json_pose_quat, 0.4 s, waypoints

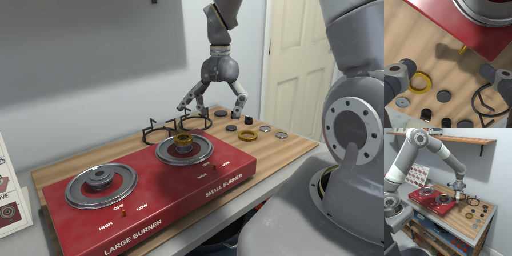R 517 -280 976, 1 2 -100, 92 38 2, 83, tips 0 -54 176, 30 124 158, 0 52 178, -30 125 157. Base. Camera 47 322 1289, 64 -64 -43, -73 -68 -6
{"arm": {"position": [0.517, -0.280, 0.976], "rotation": [0.002, -0.555, -0.832, -0.012], "gripper": 0.083, "thumb": [0.000, -0.054, 0.176], "index": [0.030, 0.124, 0.158], "middle": [0.000, 0.052, 0.178], "ring": [-0.030, 0.125, 0.157]}, "base": [0.000, 0.000, 0.000]}

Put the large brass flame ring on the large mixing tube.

{"arm": {"position": [0.504, -0.386, 0.953], "rotation": [0.000, -0.518, -0.855, -0.005], "thumb": [0.000, -0.055, 0.176], "index": [0.030, 0.124, 0.157]}}
